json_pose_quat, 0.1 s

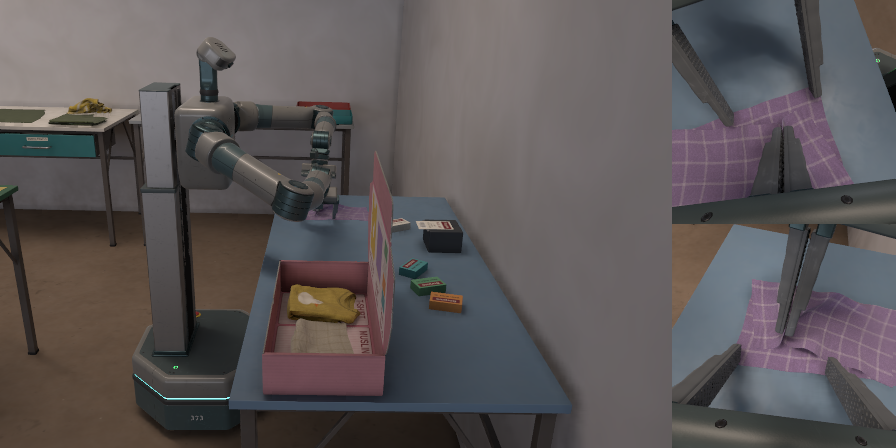R 441 -44 20, -1 67 -74, 100 2 0, 111. L 438 10 28, -6 -34 -94, -99 16 0, 2. Base. Camera 405 -2135 752, 5 94 -34, 100 -4 3
{"right": {"position": [0.441, -0.044, 0.020], "rotation": [0.255, -0.654, -0.666, -0.252], "gripper": 0.111}, "left": {"position": [0.438, 0.010, 0.028], "rotation": [0.135, 0.640, -0.748, 0.112], "gripper": 0.002}, "base": [0.000, 0.000, 0.000]}

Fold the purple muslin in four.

{"right": {"position": [0.441, -0.043, 0.016]}, "left": {"rotation": [0.134, 0.640, -0.748, 0.113], "gripper": 0.003}}
